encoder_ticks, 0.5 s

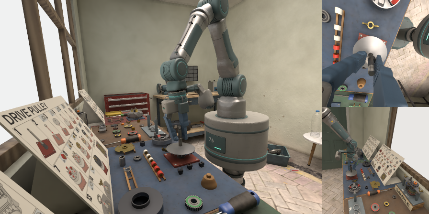R joints -16 26 115 4 45 -70, 465 134 91, -11 1 -99, -99 11 11, 24. Torso joints 181. Base. Camera 789 606 300, -44 -88 -16, -89 46 -5
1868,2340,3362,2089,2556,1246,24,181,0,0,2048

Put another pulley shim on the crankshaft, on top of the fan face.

1868,2365,3373,2086,2517,1249,16,181,0,0,2048
